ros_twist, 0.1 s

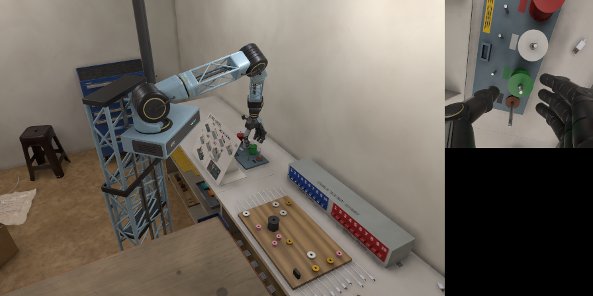R 328 677 114, -1 0 -100, 52 85 0, 69, tips 0 -47 176, 30 45 178, 0 45 178, -30 44 178. Base. Camera 758 -1016 1156, -30 79 -53, 94 34 -2

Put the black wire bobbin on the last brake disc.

twist: {linear: {x: 0.068, y: -0.115, z: 0.096}, angular: {x: 0.00, y: 0.00, z: 0.00}}
gripper: {position: 0.069}
thumb: {thumb_x: 0.000, thumb_y: 0.000, thumb_z: 0.000}
index: {index_x: 0.000, index_y: 0.000, index_z: 0.000}
middle: {middle_x: 0.000, middle_y: 0.000, middle_z: 0.000}
ring: {ring_x: 0.000, ring_y: 0.000, ring_z: 0.000}
cmd_vel: {linear: {x: 0.000, y: 0.000}, angular: {z: 0.00}}
